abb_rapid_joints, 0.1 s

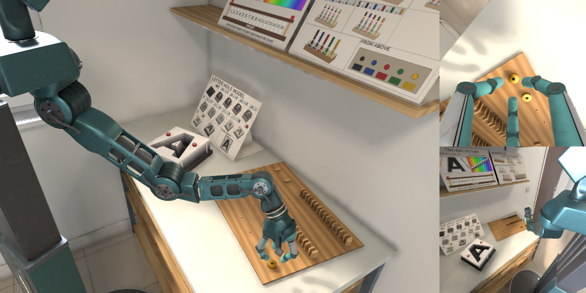R joints 62 43 59 -21 -68 -147, 323 -530 924, 0 0 -100, 6 100 0, 40, tips 0 -28 152, 24 14 153, -24 14 152. Torso joints 724. Base. Camera -273 -758 1713, 67 49 -55, 60 -80 1
MoveAbsJ [61.8,42.9,59.5,-21.1,-68.3,-146.8], vmax, fine, tool0;
g_MoveTo 39.5;
Set_thumb [0.0,-28.5,152.4];
Set_index [23.9,13.8,152.5];
Set_middle [-24.4,14.1,152.5];
Set_torso [724.2];
Set_base [0.0,0.0,0.0];

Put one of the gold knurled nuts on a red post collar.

MoveAbsJ [61.4,42.7,58.0,-21.6,-66.8,-145.8], vmax, fine, tool0;
g_MoveTo 39.7;
Set_thumb [0.0,-28.2,152.8];
Set_index [24.3,13.8,152.6];
Set_middle [-24.4,13.9,153.0];
Set_base [0.1,0.0,0.0];
